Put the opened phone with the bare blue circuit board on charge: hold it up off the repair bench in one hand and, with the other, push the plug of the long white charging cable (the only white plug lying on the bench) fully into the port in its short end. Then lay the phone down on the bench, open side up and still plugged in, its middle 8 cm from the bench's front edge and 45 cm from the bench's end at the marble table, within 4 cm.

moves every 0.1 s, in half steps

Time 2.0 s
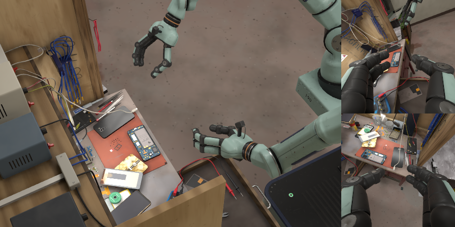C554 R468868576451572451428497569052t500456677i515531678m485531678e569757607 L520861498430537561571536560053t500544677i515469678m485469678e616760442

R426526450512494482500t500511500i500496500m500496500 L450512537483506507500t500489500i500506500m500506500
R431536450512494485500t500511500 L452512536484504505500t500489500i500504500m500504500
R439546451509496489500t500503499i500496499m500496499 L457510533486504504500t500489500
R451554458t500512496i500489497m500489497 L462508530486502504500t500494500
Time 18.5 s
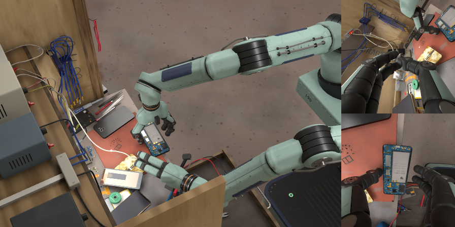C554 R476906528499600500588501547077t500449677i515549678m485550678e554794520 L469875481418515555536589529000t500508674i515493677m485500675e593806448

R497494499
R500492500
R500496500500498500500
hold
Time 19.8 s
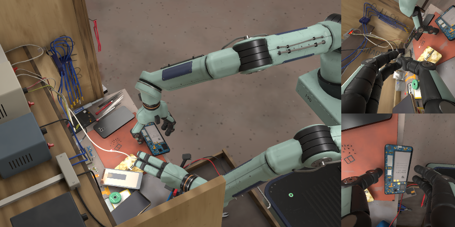C554 R476906528497600499588503547081t500448677i515551678m485551678e554793520 L469875481418515555536589529000t500508675i515493677m485500675e593806448

R503508493490504518500
R504508495490504518500
R505510497493504514500
R503510498497502509500
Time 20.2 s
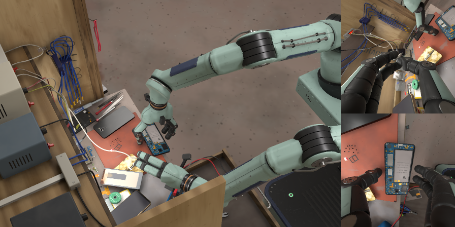C554 R476908527485599492588517544082t500447677i515552678m485552678e557786520 L469875481418515555536589529000t500508675i515493677m485500675e593806448

R502508499
R500502500498500501500
Li500530482
hold
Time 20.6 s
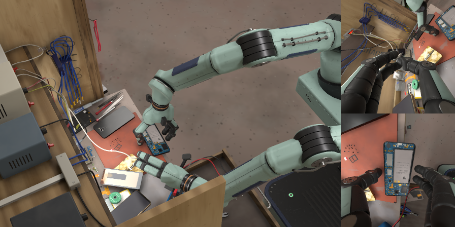C554 R476909527483598492588519543082t500447677i515552678m485552678e557786520 L469875481418515555536589529000t500508675i515493677m485500675e593806448

Rt500502500i500499500m500498500
Rt500505500i500495500m500495500
hold
Rt500505500i500495500m500495500
Rt500505500i500495500m500495500
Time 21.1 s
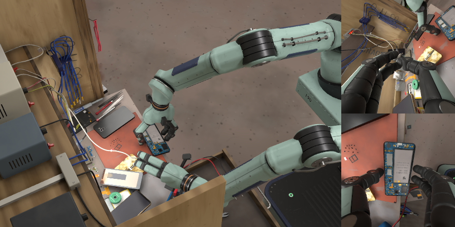C554 R476909526483598492588519543073t500451677i515547678m485547678e557786520 L469875481418515555536589529000t500508675i515493677m485500675e593806448

Rt500505500i500495500m500495500
Rt500505500i500495500m500495500
Rt500501500i500495500m500499500
Rt500513497i500491498m500491498
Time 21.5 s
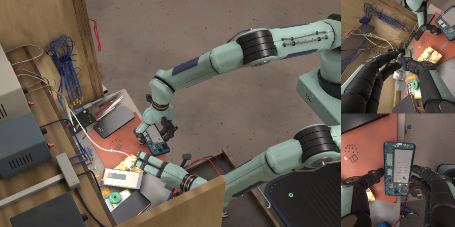C554 R476909526483598491588519543067t500454677i515543679m485544678e557786520 L469875481418515555536589529000t500508675i515493677m485500675e593806448

Rt500527494i500481496m500481496
Rt500537489i500473493m500472493
hold
Rt500537488i500471493m500472493
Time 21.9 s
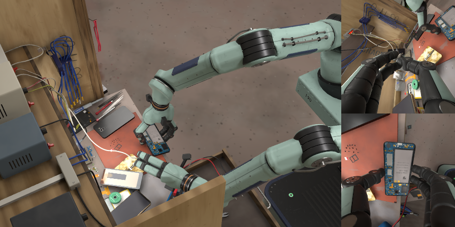C554 R476909526483598491588519543063t500456676i515542678m485542678e557786520 L469875481418515555536589529000t500508675i515493677m485500675e593806448

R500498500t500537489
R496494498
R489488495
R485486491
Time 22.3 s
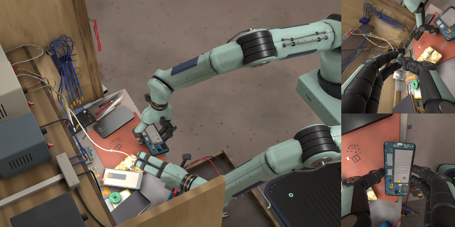C554 R475907526483598491588519543063t500456676i515542678m485542678e557786520 L469875481418515555536589529000t500508675i515493677m485500675e593806448

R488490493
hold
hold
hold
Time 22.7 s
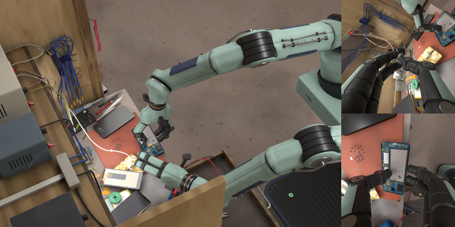C554 R474906525483598492588519543028t500477672i515528675m485527675e557787520 L469875481418515555536589529000t500508675i515493677m485500675e593806448

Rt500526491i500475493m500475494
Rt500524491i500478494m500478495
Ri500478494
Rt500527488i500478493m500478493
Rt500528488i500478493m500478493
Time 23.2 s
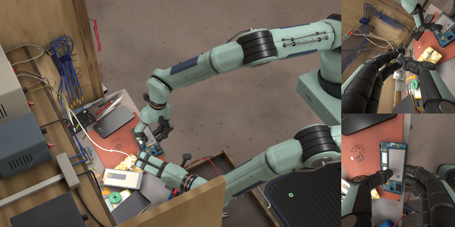C554 R474906525483598491588520543027t500476674i515525676m485525676e557786520 L469875481418515555536589529000t500508675i515493677m485500675e593806448

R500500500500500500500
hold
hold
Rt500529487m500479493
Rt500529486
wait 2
